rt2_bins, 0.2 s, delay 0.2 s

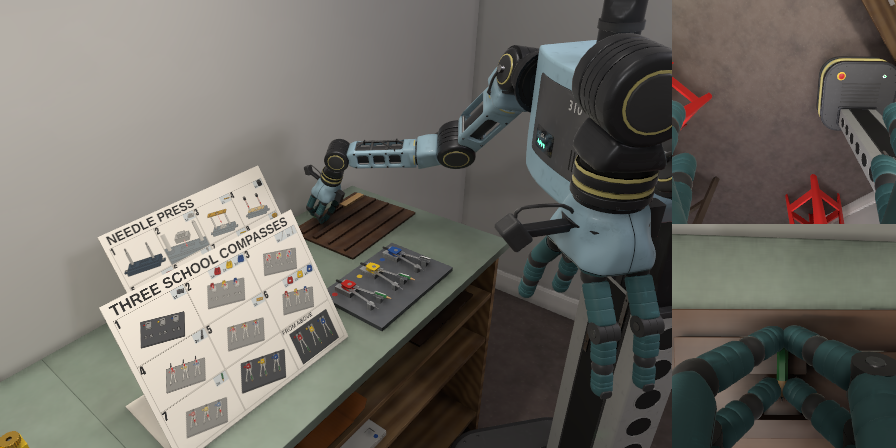R 472 -586 36, 24 -28 -93, -75 -66 0, 0, tips 19 -6 131, 19 6 131, -19 7 130, -19 -9 131. L 352 447 469, 0 0 -100, 0 -100 0, 112, tips 19 66 131, 19 -66 131, -19 -66 131, -19 66 131. Base. Camera 622 794 814, -12 -85 -51, -98 17 -5

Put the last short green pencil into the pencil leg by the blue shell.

0 126 131 132 128 128 128 255 128 128 128 128 128 128 128 128 128 128 128 128 128 128 128 128 128 128 0 128 128 128 128 128 128 128 128 128 128 128 128 128 128 128
